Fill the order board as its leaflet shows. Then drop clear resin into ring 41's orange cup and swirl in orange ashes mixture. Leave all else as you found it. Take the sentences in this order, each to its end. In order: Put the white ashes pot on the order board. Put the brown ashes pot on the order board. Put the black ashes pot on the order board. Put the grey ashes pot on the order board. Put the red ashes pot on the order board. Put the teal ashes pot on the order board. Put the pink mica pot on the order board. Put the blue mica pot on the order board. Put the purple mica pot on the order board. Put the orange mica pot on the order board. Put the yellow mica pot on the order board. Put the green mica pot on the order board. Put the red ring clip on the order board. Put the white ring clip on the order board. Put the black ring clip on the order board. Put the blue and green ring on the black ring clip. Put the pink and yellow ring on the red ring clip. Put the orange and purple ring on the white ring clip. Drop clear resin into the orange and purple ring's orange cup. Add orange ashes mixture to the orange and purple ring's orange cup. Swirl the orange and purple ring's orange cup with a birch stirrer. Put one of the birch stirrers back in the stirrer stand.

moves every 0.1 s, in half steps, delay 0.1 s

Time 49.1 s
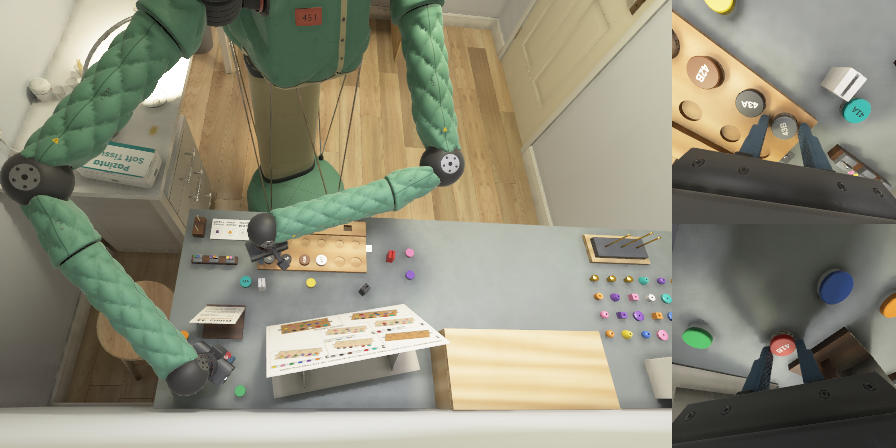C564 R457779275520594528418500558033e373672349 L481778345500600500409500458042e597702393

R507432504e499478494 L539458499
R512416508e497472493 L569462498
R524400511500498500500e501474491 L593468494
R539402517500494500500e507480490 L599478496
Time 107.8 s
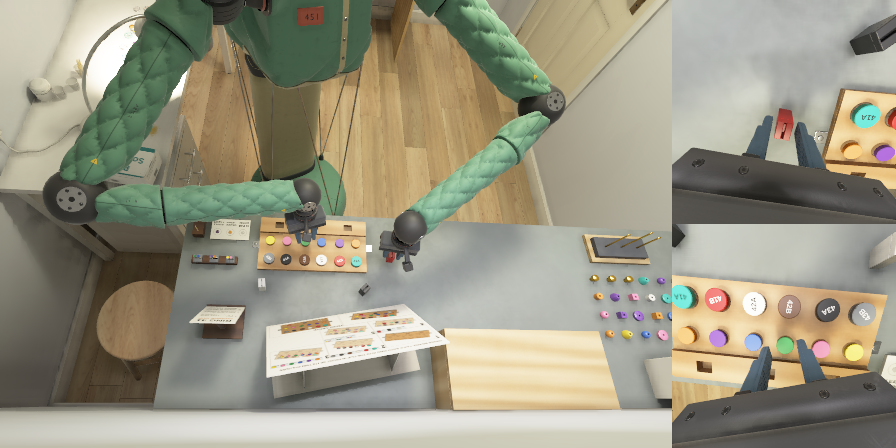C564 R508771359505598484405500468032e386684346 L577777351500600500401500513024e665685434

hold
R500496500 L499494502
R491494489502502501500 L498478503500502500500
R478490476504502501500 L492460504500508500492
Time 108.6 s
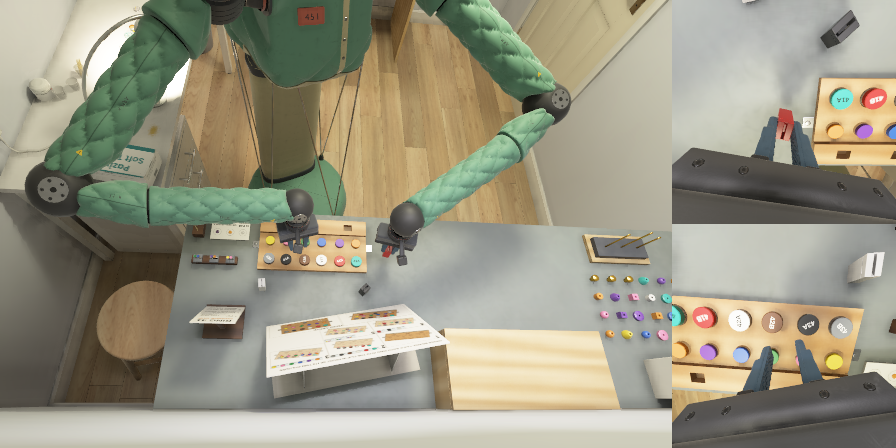C564 R500768349503600491404501472032e376676348 L569764353500600499404500527019e664679429

R444480436518510505500 L427450523500534500500
R445480437518510505500 L427456523502536501500
R445482437518508505500 L430460523502534501500
R445484437518508505500e486476503 L430464523500534500500
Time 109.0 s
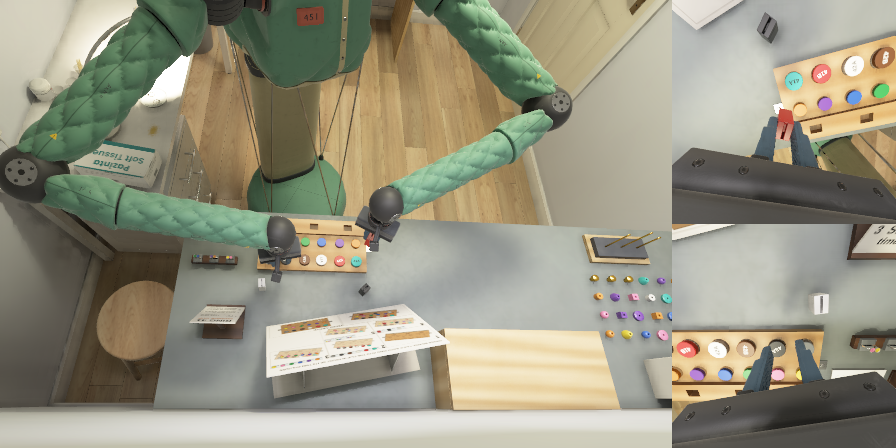C564 R486764332499600507402500480032e369669351 L550753358500600500416500554019e658675420

R455496449515508503500e496486499 L430472523500534500500
R463510458511506502500e504500498 L427476523500534500500
R479520477506504502500e512508493 L427482523500534500500
R493522493503502502500 L427488523500534500500
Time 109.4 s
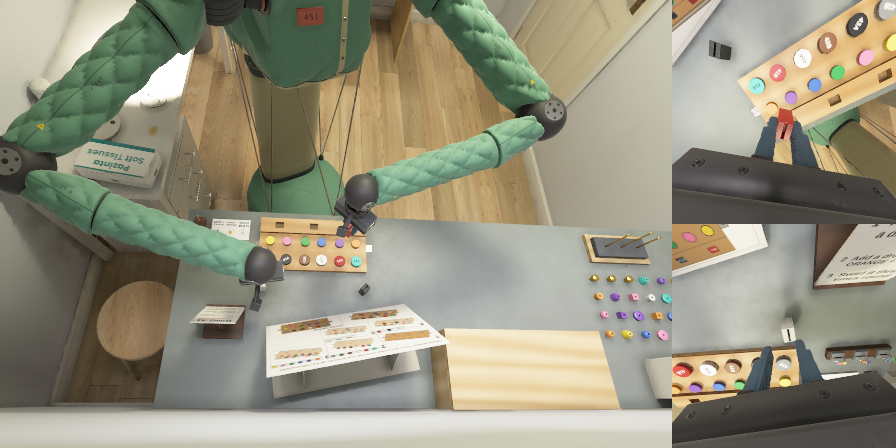C564 R478766323498599516401500484032e367667352 L536749361500600500431500572019e649673410

R499518502 L427494523499534502500
R502510504 L427502523499534502500
R502502504 L426510525500534500500e436506455
L423516526500534500500
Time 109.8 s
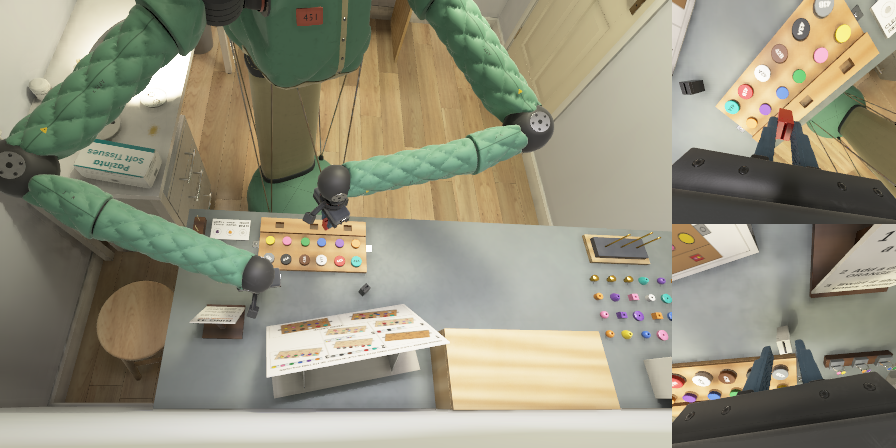C564 R478770323497598517401500485032e368668352 L517750366500600500455500589019e636674400

L422518523500534500500
L421526525500534500500
L421534525500534500500
L424538524499534502500
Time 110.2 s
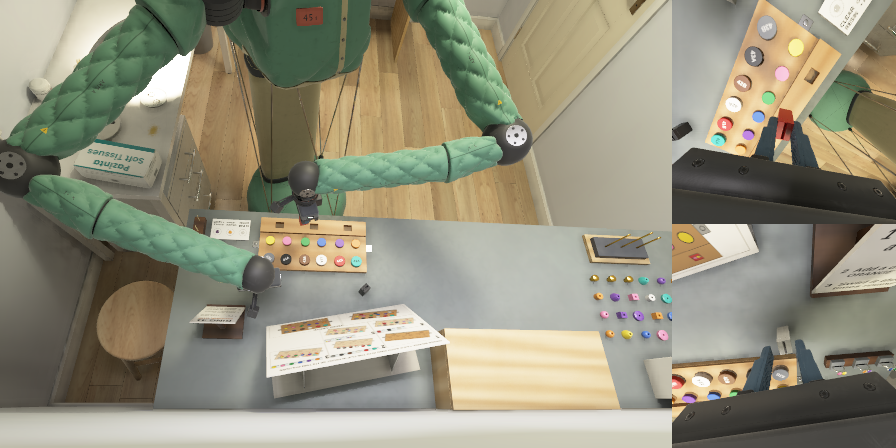C564 R478770323497598517401500485032e368668352 L502755370500600500477500597019e621678392

L435540522499528502500
L447542518500522500500
L471538512500516500500e461518491
L489528505499510502500e482512498
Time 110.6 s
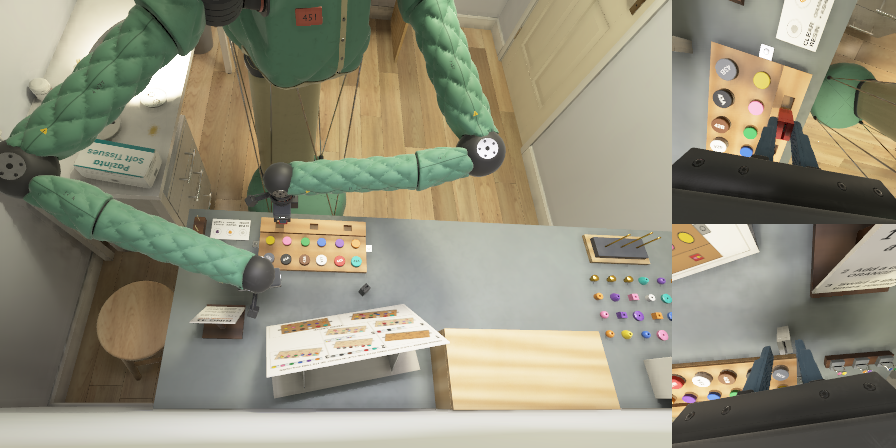C564 R478770323497598517401500485032e369668352 L488764374501600500496500600019e610683388

L498520503e490510501
L499512504
L501502503
hold
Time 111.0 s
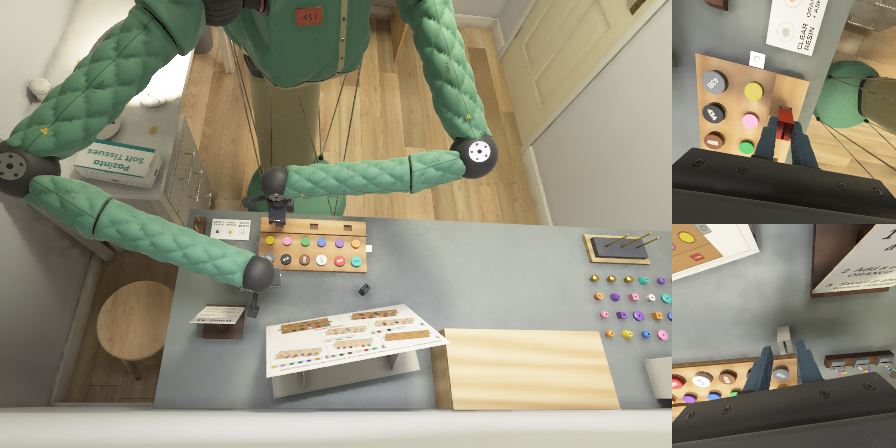C564 R478770323497598517401500485032e369668352 L487769374500600500500500600019e609684388

hold
hold
R499512504500506500500 L501500503
R499526504500512500500 L501504503
R499528504 L501512503
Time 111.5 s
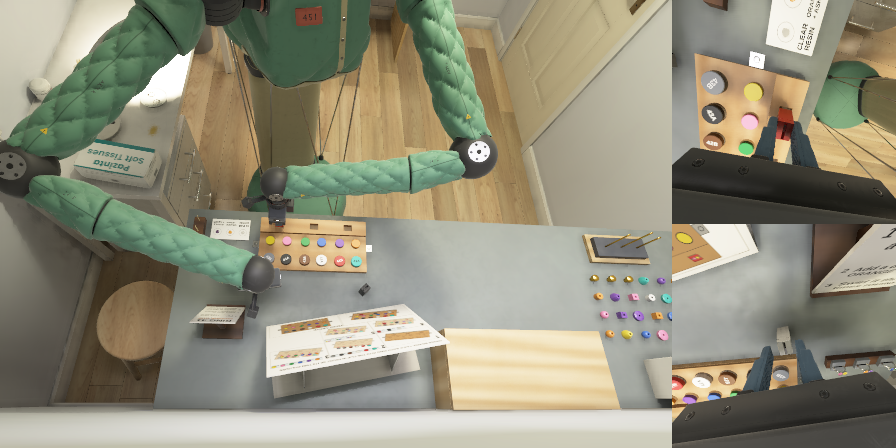C564 R477772323498598518401500488032e369669352 L487769374500600500500500600019e609684389

R501522503 L501520503
R501512503 L501520503
R501502503 L502514501
L502506501
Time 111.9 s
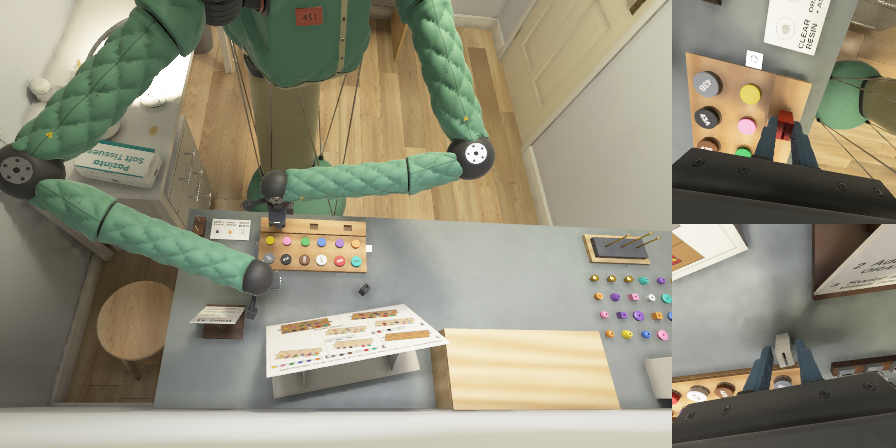C564 R477777323498598518400500490032e369671352 L487774374500600500500500600019e608687389

L501500503
R502496501500502500500
hold
hold
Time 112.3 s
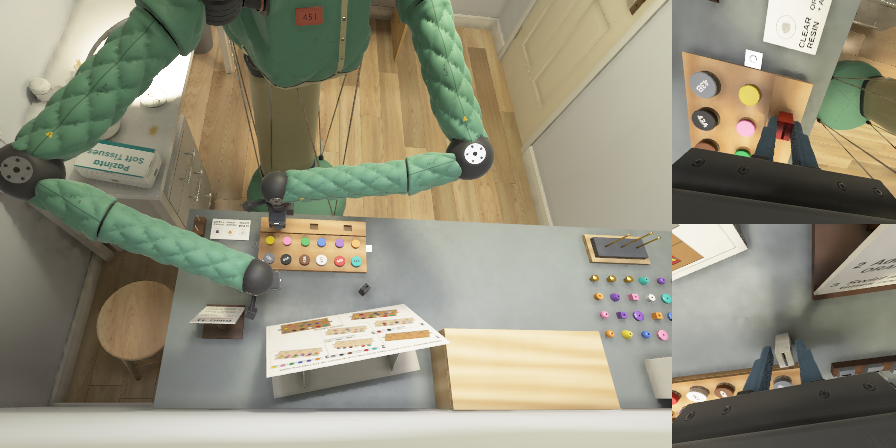C564 R477776323498598518400500491032e369671352 L487774374500600500500500600019e608687389

R501496503500500500481 L501500503499500502515
L501500503499500502513
hold
hold
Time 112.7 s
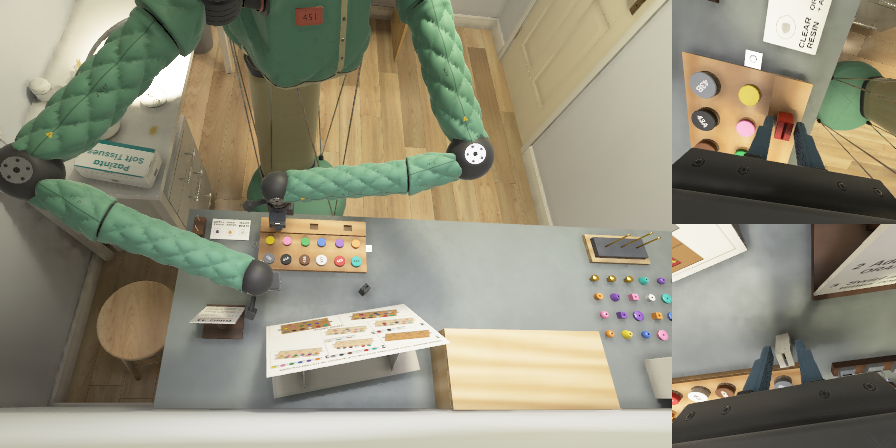C564 R477776323498598518400500491020e369671352 L487775374499600500500500600032e608687390

L502496501
hold
R501498503498500499492 L501494503
L501478503
L506460499500498500500
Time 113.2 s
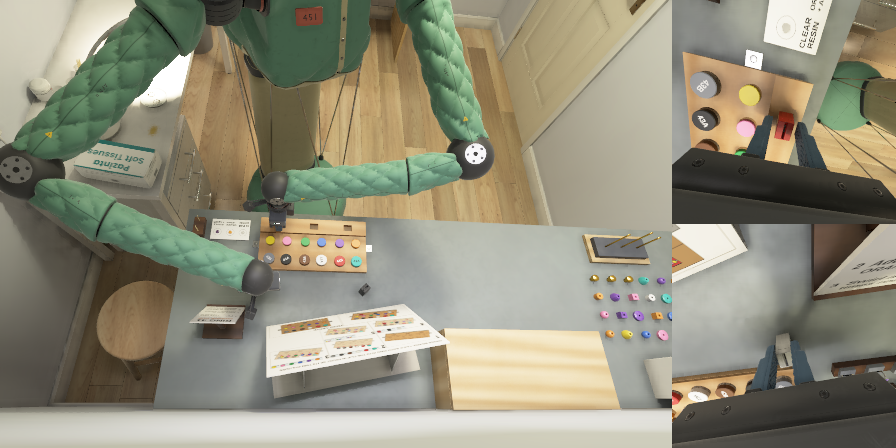C564 R477776323499598517400501491020e369671352 L487773374499600499500501600032e609686389

L525452483500492500500
L548456467500484500500
L568468452500480500500
L579482442500476500500e554476517
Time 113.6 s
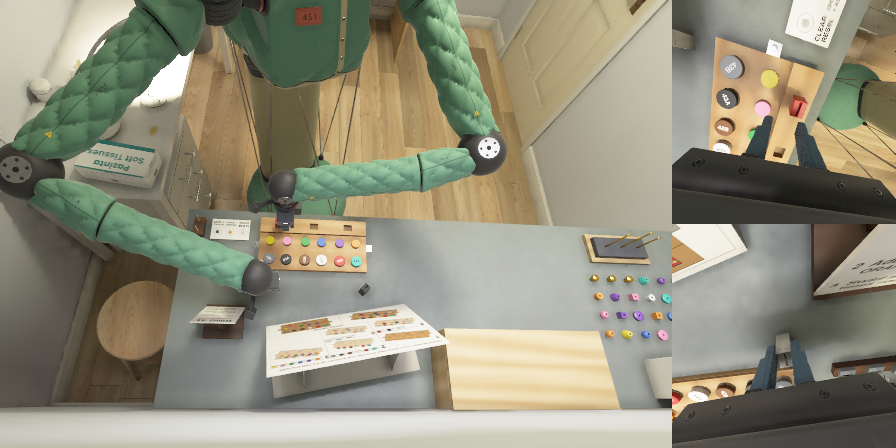C564 R477776323499598517400500491020e369671352 L497764367499600499489500599032e618681391

L581490439500474500500e550482519
L582494437501474498500
L582494437500472500500
L581494439498472499500
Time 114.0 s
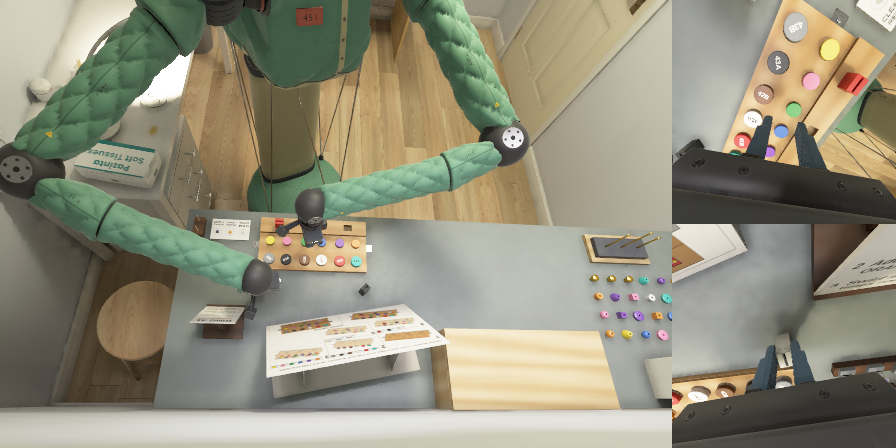C564 R477776323499598517400500491020e369671352 L515763353499600500469500595032e629678397

L583496440498472499500
L581494439500470500500e531492518
L581494439500470500500e528492516
L581496439500474500500e523496515
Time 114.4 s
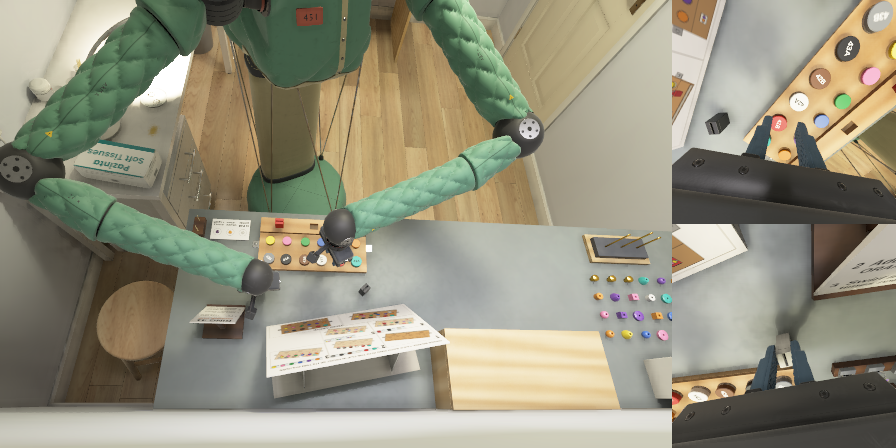C564 R477776323499598517400500491020e369671352 L533762339500600500449500586032e638676402

L580500440500476500500e519502515
L578502441498476499500e512502511
L570510448498478499500e507506507
L554518462500484500500e498512503
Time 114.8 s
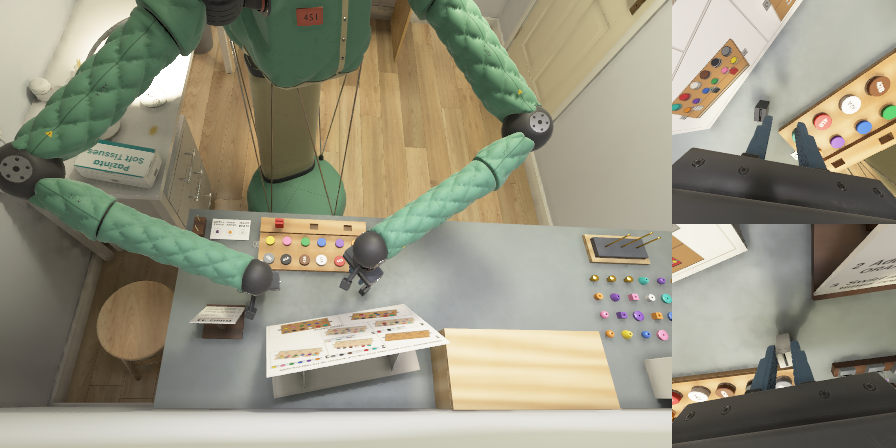C564 R477776323499598517400500491020e369671352 L550764326500600500434500575032e643675406

L533524479500490500500
L516524491498494499500
L504518498
R502494504499498502500 L502510501
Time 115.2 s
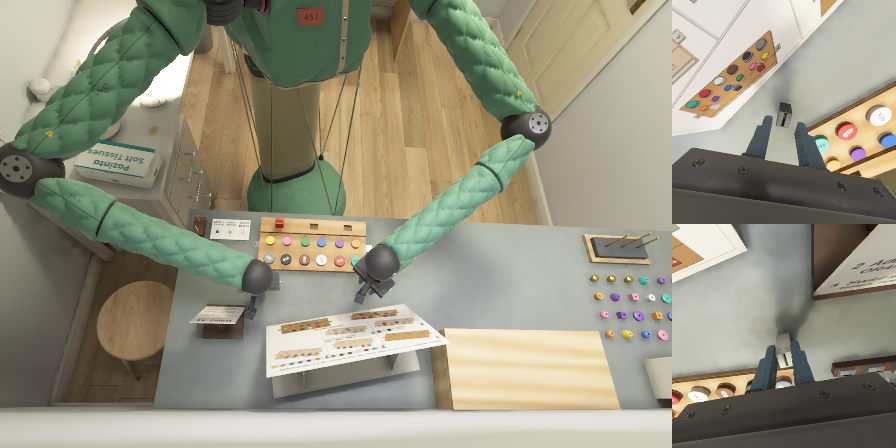C564 R477776323499598517400501491020e369671352 L555769323500600500430500572032e643678407

R504478505499496502500
R509458508500492500500
R523444520500482500500
R537438532500474500500
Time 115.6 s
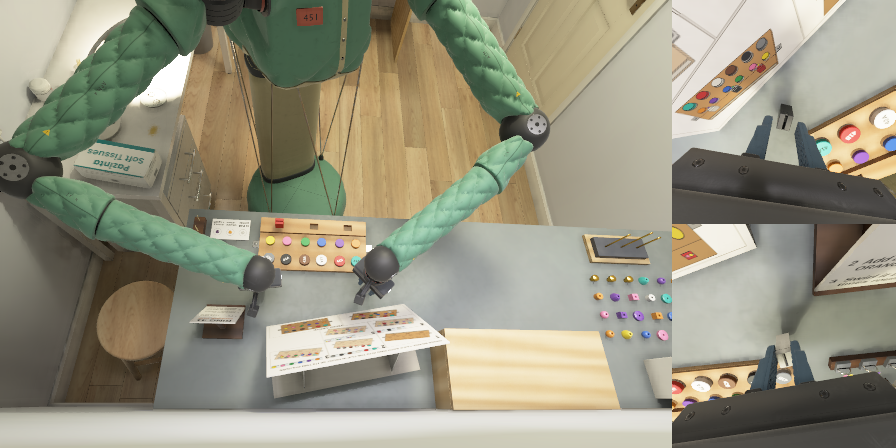C564 R480769325497599517401500483020e369669352 L555770323500600500430500572032e643678407

R549440538500470500500e533494472 L501498503
R556444542502466501500e542496465
R558448543502464501500e548498464
R553456543500466500500
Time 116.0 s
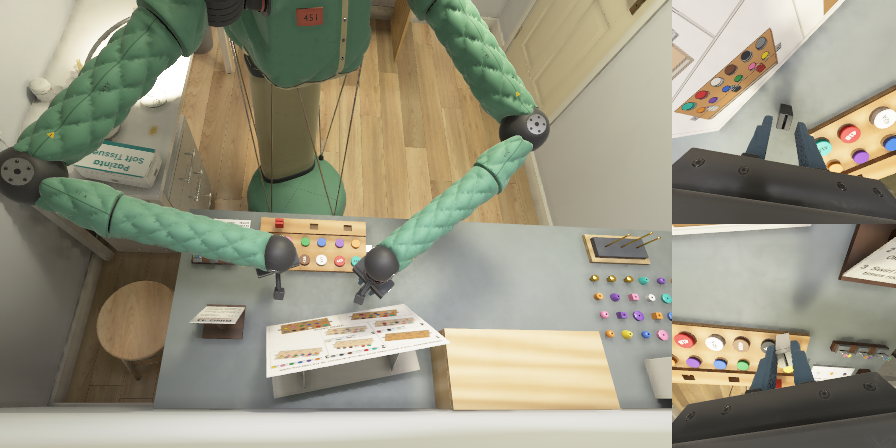C564 R492756334493598516410500457020e375667346 L555770323500600500430500572032e643678407

R556460546500464500500
R556464546500464500500
R554470541500466500500
R556476542500466500500
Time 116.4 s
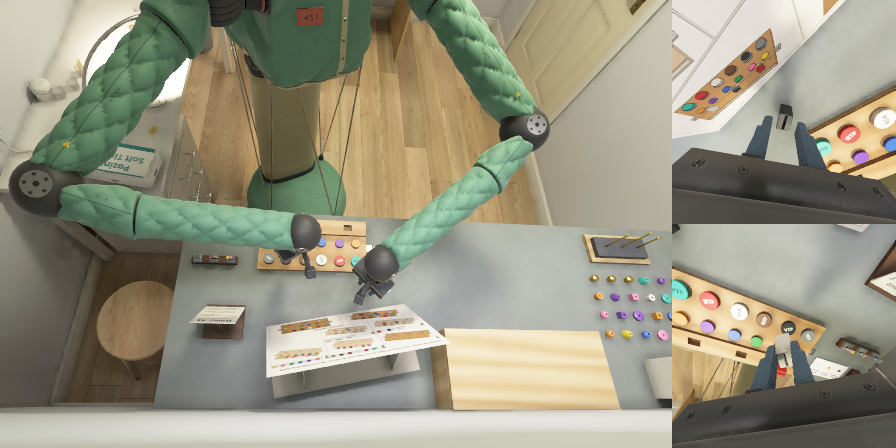C564 R502750343489599513423500437020e386668340 L555770323500600500430500572032e643678407

R557482545500464500500e568508466
R557488545500464500500e570506467
R557494545500466500500
R557502545500466500500
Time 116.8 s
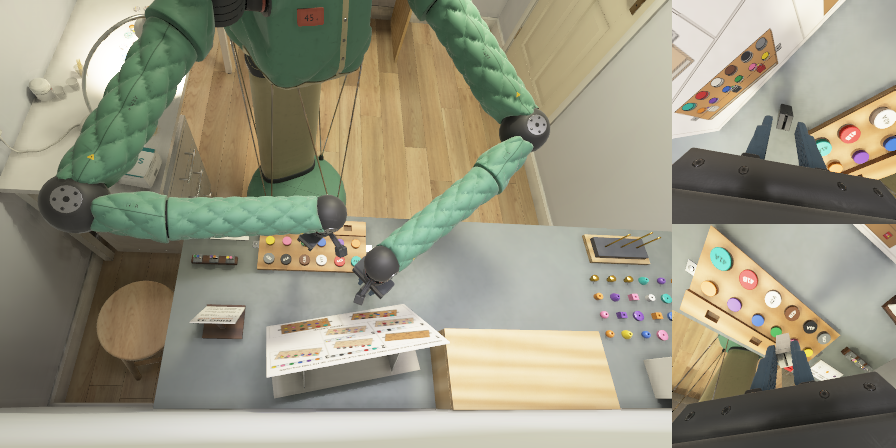C564 R516748353486599509445500416020e400669334 L555770323500600500430500572032e643678407

R558510546500466500500
R560516547500466500500
R558520546500466500500
R561526545500464500500e590522483
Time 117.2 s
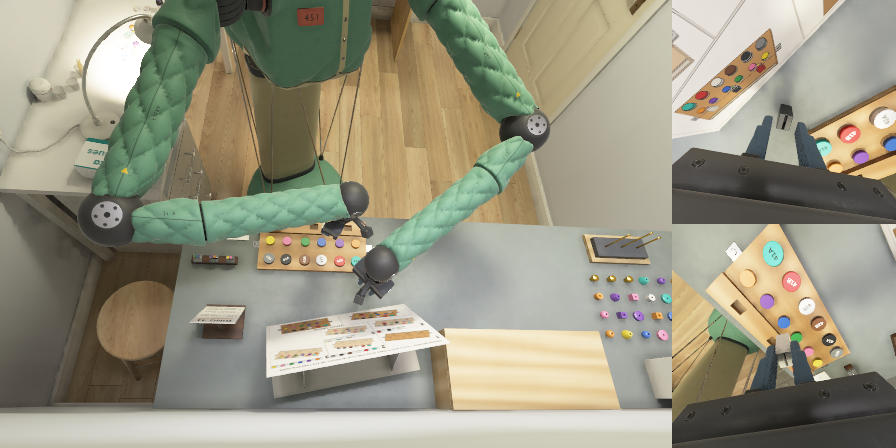C564 R528752362484598506466500406020e417675330 L555770323500600500430500572032e642678406

R561532545500464500500e591522486
R562538548500464500500
R552542541498470499500
R543544533498476499500
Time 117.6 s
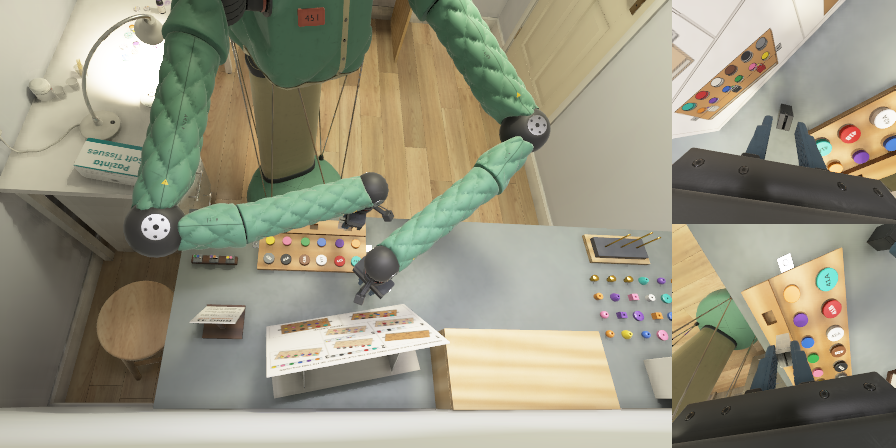C564 R540761371482598501492500400020e435680328 L555770323500600500430500572032e642678406

R526538519500484500500
R512532511500490500500
R504520505
R501510503
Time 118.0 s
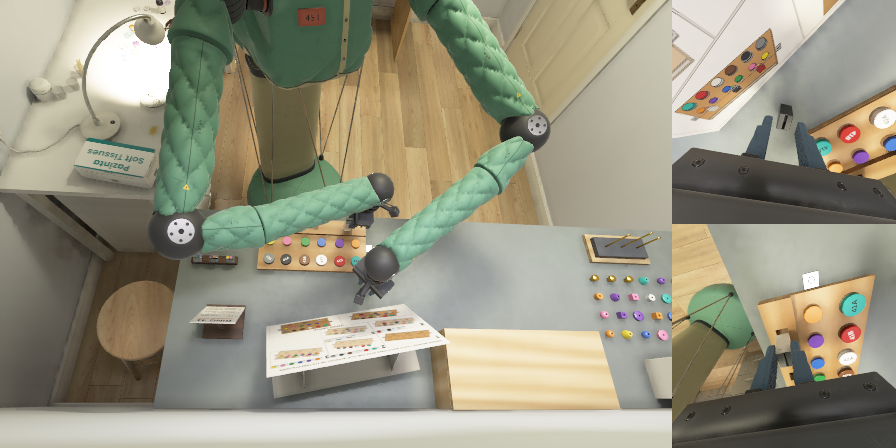C564 R544768374482598500500500400020e440685329 L555770323500600500430500572032e642678406

hold
R501498503
R501498503500498500500
hold
hold
